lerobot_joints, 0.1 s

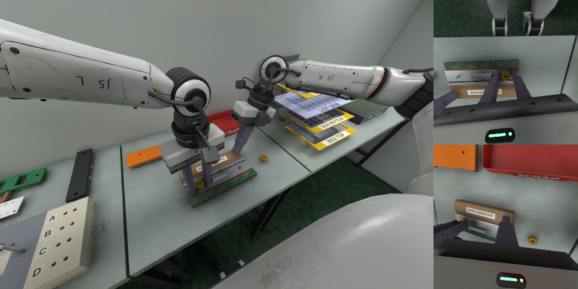R joints 102 66 -98 108 -70 80 -142, 424 -248 44, -1 31 -95, 4 -95 -32, 0. L joints 123 -6 -113 91 -55 67 92, 360 -87 48, 0 1 -100, -16 99 1, 37. Torso joints 229. Base. Camera 143 -36 402, 65 -32 -69, -44 -90 0
{"right_j1.pos": 101.9, "right_j2.pos": 65.9, "right_j3.pos": -97.9, "right_j4.pos": 108.2, "right_j5.pos": -70.2, "right_j6.pos": 79.7, "right_j7.pos": -141.6, "right_grip.pos": 0, "left_j1.pos": 122.7, "left_j2.pos": -6.4, "left_j3.pos": -112.8, "left_j4.pos": 90.9, "left_j5.pos": -54.6, "left_j6.pos": 67.4, "left_j7.pos": 92.2, "left_grip.pos": 29, "t1.pos": 229.0, "forward.pos": 0.0, "left.pos": 0.0, "turn_left.pos": 0.0}

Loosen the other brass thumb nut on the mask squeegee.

{"right_j1.pos": 101.5, "right_j2.pos": 65.8, "right_j3.pos": -98.2, "right_j4.pos": 108.2, "right_j5.pos": -70.5, "right_j6.pos": 79.2, "right_j7.pos": -141.7, "right_grip.pos": 0, "left_j1.pos": 118.8, "left_j2.pos": -4.9, "left_j3.pos": -108.7, "left_j4.pos": 91.0, "left_j5.pos": -59.9, "left_j6.pos": 71.2, "left_j7.pos": 65.7, "left_grip.pos": 29, "t1.pos": 228.6, "forward.pos": 0.0, "left.pos": 0.0, "turn_left.pos": 0.0}
